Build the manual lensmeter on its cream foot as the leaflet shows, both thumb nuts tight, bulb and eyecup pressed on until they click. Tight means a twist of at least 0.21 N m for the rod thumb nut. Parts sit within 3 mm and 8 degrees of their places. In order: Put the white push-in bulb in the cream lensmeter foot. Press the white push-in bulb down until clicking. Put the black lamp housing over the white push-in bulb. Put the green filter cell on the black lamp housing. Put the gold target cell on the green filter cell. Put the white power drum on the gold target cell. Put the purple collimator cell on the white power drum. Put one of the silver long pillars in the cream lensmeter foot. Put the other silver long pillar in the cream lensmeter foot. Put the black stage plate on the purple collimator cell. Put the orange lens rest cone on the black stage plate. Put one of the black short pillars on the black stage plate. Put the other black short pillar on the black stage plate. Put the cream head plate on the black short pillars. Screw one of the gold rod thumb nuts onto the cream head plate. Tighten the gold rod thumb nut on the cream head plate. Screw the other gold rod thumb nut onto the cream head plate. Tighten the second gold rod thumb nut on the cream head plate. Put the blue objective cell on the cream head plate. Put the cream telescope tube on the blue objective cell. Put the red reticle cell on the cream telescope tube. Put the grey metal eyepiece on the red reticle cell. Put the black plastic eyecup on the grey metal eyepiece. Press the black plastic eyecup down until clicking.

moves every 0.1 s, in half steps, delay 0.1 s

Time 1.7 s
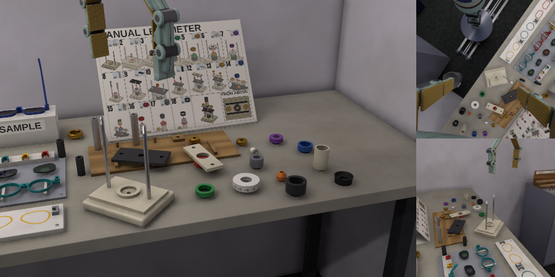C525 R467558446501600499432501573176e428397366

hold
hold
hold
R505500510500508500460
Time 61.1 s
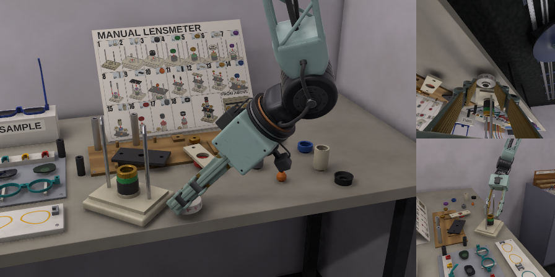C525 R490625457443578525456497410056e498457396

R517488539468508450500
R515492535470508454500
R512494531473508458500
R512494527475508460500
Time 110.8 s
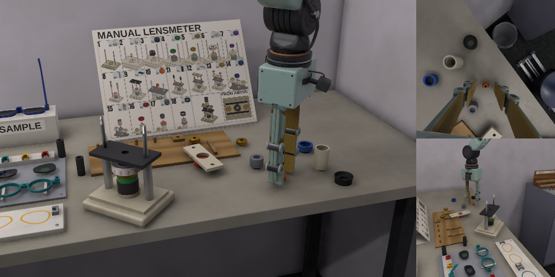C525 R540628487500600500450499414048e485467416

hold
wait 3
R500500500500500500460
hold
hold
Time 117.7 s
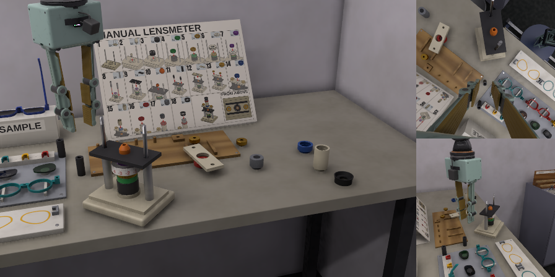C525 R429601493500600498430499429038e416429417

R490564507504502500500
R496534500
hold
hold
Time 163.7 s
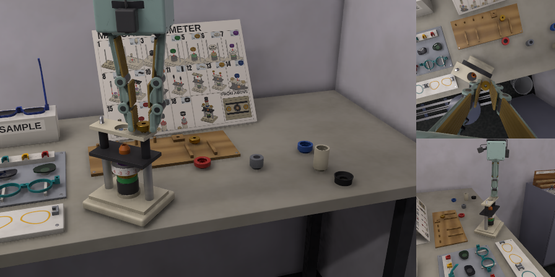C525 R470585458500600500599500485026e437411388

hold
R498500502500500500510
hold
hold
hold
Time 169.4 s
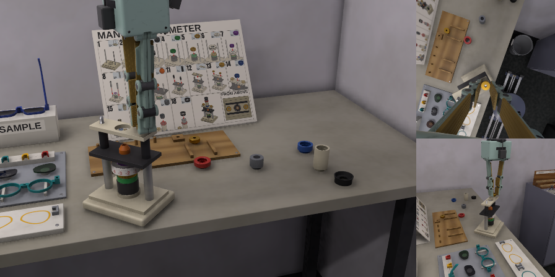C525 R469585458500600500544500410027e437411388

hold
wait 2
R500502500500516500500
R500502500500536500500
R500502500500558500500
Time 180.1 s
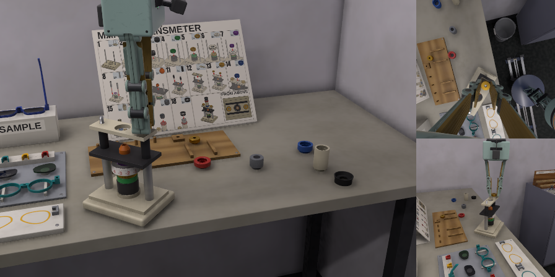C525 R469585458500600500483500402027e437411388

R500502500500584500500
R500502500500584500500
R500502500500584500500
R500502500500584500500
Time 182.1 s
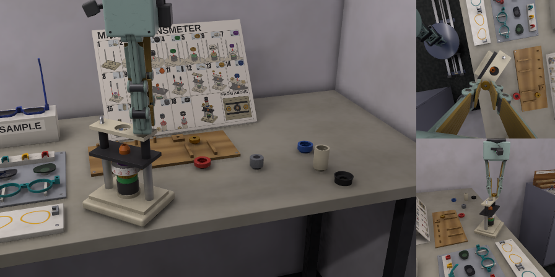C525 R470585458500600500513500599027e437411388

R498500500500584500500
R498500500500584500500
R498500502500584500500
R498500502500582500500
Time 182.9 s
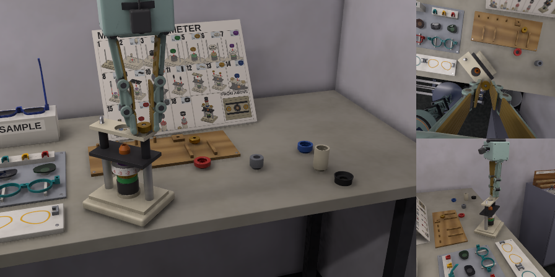C525 R470585458500600500598500521027e437411388

R498500502500558500500
R498500502500536500500
R498500502502516500500
hold
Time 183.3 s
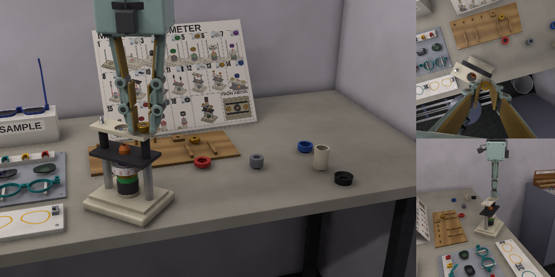C525 R470585458500600499599500484027e437411388

hold
R498500502500498500510
hold
hold
hold
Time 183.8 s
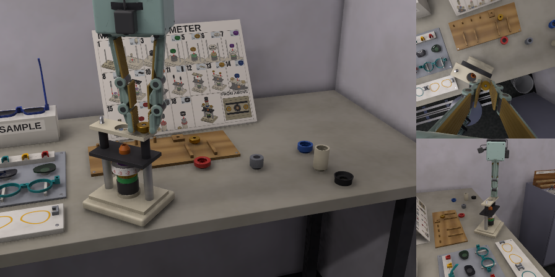C525 R469585458500600500599500484029e437411388

hold
hold
R502500500500484500500
R502500500500464500500
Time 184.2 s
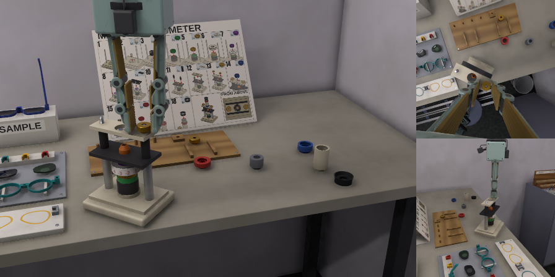C525 R469585458500600500599500485037e437411388

R500500500500442500500
R500500500500426500500
R500500500500418500500
R500500500500416500500
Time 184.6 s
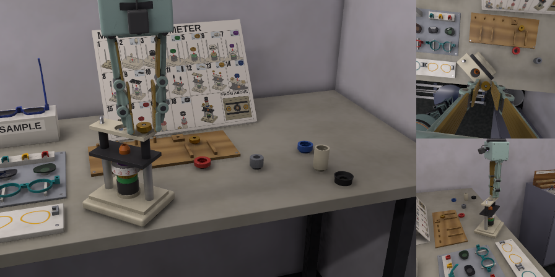C525 R469585458500600500595500530037e437411388

R500500500500416500500
R500500500500416500500
R500500500500416500500
R500500500500416500500
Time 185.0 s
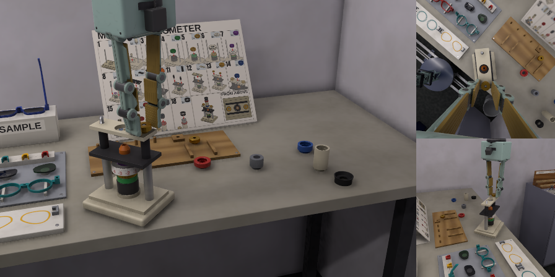C525 R469585458500600500560500580037e437411388

R500500500500416500500
R500500500500416500500
R500500500498416500500
R500500500498416500500
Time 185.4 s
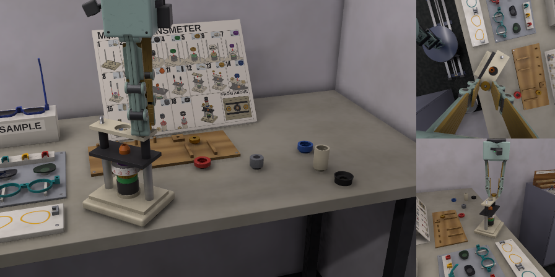C525 R469585458500600500502500600037e437411388

R500500500500416500500
R500500500500416500500
R500500500500416500500
R500500500500416500500
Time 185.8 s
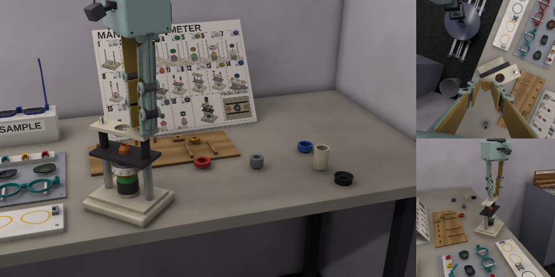C525 R469585458500600500444500583037e437411388

R500500498500418500500
R500500500500418500500
R500500502500416500500
R500500500500416500500
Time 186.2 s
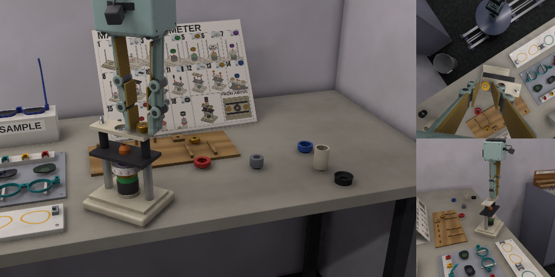C525 R469585458500600500406500535037e437411388

R500500500500416500500
R500500500500416500500
R500500500500416500500
R500500500500416500500
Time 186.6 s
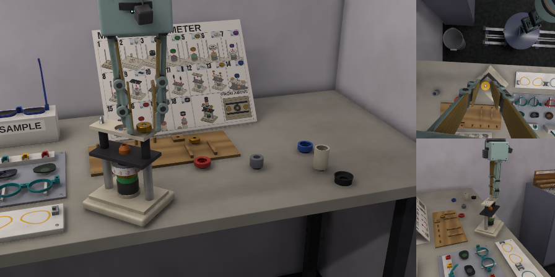C525 R469585458500600500403500474037e437411388

R500500500500416500500
R500500500500418500500
R500500500500418500500
R500500500500416500500
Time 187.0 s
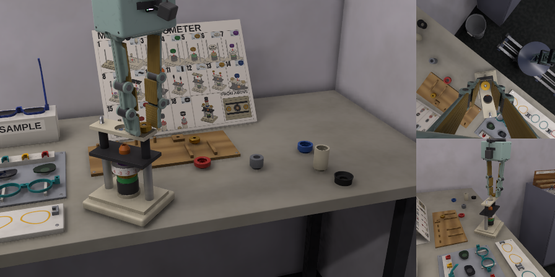C525 R469585458500600500436500423037e437411388

R500500500500416500500
R500498500500416500500
R500500500500416500500
R500500500500416500500
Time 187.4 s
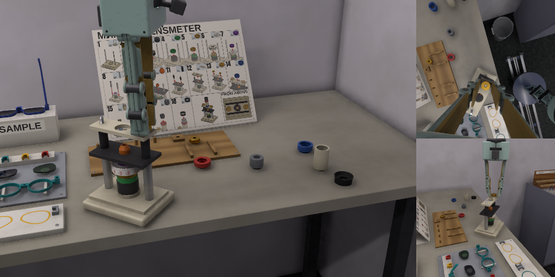C525 R469585458500600500493500400037e437411388

R500500500500426500500
R500500500500444500500
R500502500500466500500
R500500500500484500500
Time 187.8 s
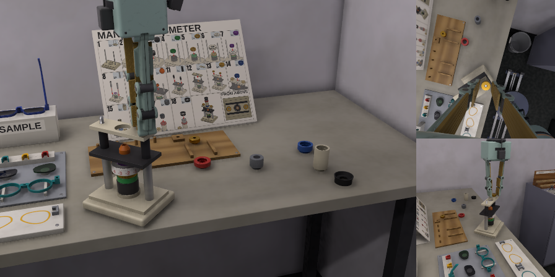C525 R469585458500600500540500408037e437411388

R500500500
hold
hold
R500500500500502500463
hold
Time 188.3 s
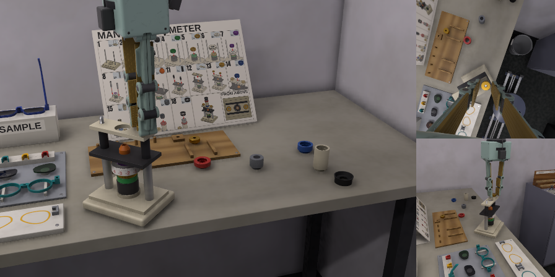C525 R469585458500600500544500410037e437411388

hold
hold
hold
hold
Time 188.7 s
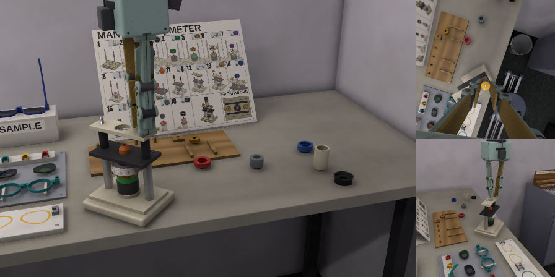C525 R469585458500600500543500410027e437411388

hold
hold
R500504500500516500500
R500506500500536500500
R500506500500558500500
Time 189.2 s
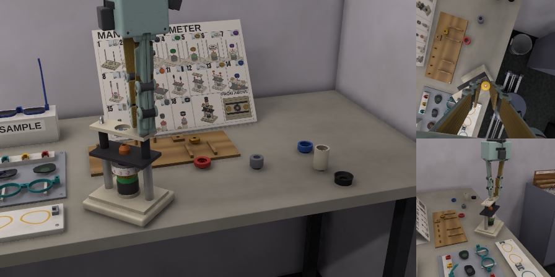C525 R469585458500600500539500408026e437411388

R500506500500574500500
R500506500500582500500
R500506500500586500500
R500506500500586500500
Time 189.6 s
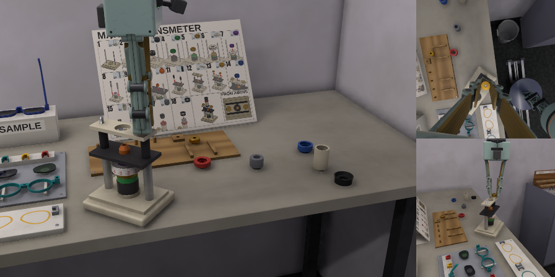C525 R469585458500600500491500400026e437411388

R500506500500586500500
R500506500500584500500
R500506500500586500500
R500506500500586500500
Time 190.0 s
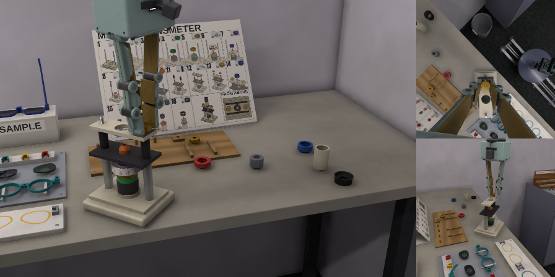C525 R469585458500600500435500424026e437411388

R500506498500586500500
R500506498500584500500
R500506498500586500500
R500506498500586500500
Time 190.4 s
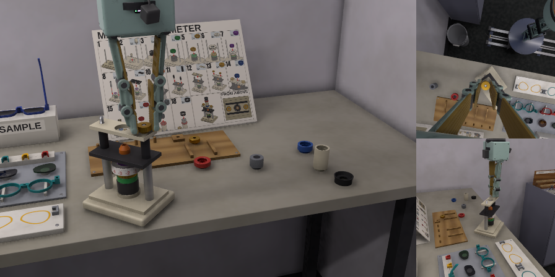C525 R470585458500600500403500476026e437411388

R498506498500586500500
R498506498500584500500
R498506498500584500500
R498506498500586500500
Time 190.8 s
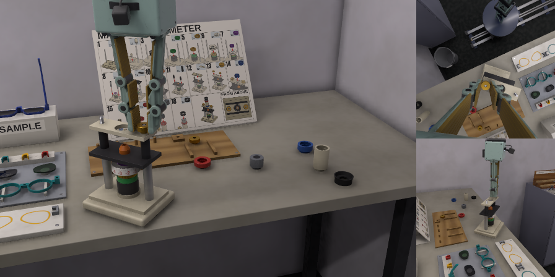C525 R470585458500600500407500537026e437411388

R498506498500586500500
R498506500500586500500
R498506500500586502500
R498506500500584502500
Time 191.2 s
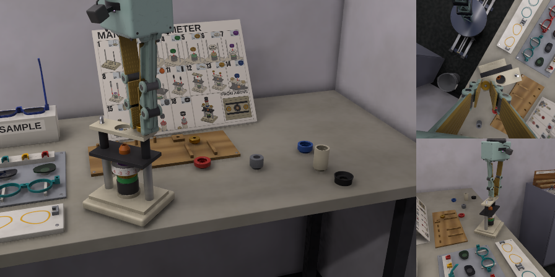C525 R470585458501600500446500584026e437411388

R498504500500584502500
R498504500500586502500
R498504500500586502500
R498504500500588500500
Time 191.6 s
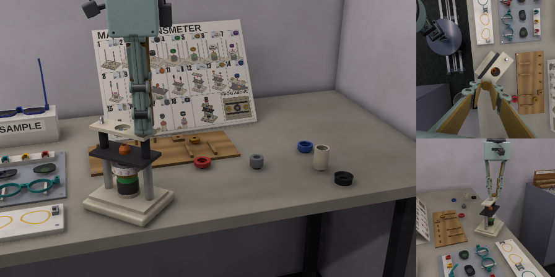C525 R470585458500600500503500600026e437411388

R498504500500588500500
R498504500500588500500
R500504500500588500500
R500504500502588500500
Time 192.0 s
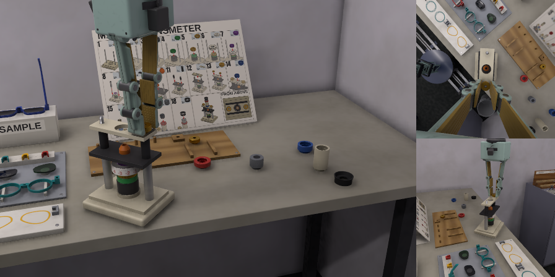C525 R469585458500600500561500580027e437411389

R500504500502590500500
R500502498500590500500
R500502498500586502500
R500502500500574500500
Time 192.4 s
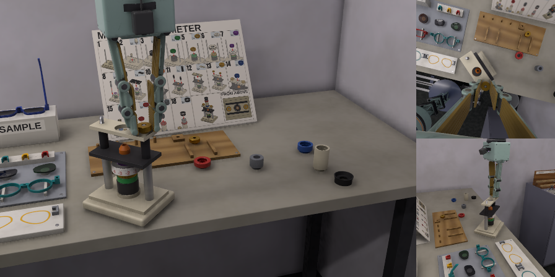C525 R470586458500600500596500529027e437411388

R500504500500560500500
R498504500500538500500
hold
hold
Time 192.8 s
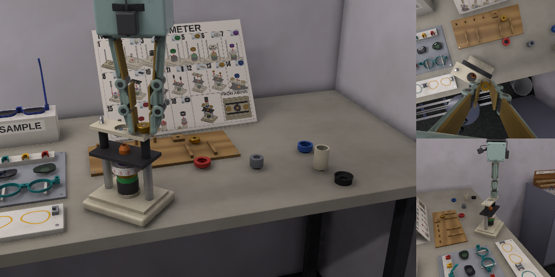C525 R470586458500600500599500487027e437411388

R500502500498500500519
hold
hold
hold
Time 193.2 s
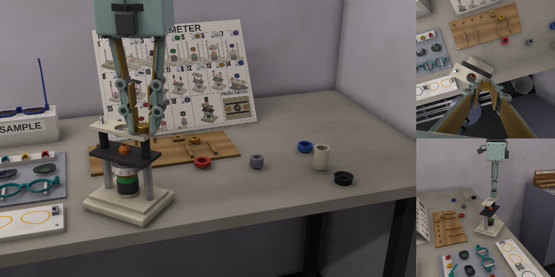C525 R470586458500600500599500485030e437411389

hold
R500500500
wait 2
R500474506
R506452520500496500500
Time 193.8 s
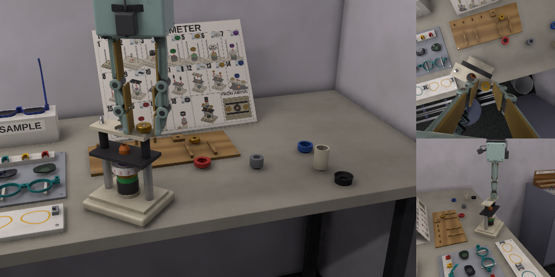C525 R469586458500600500599500486046e437411389

R514460553500470500500
R525494588500442500500
R530524606500428500500
R532534602500424500500
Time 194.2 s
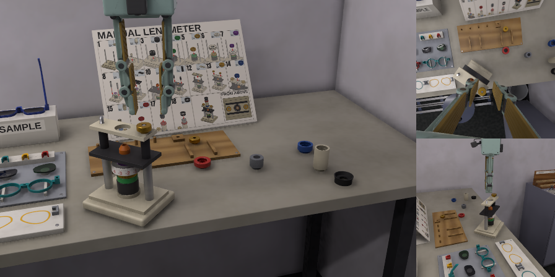C525 R472580468500600500600500506046e437413391

R532544598502424500500
R532552600502424500500
R532556598504424500500
R532558598506424500500
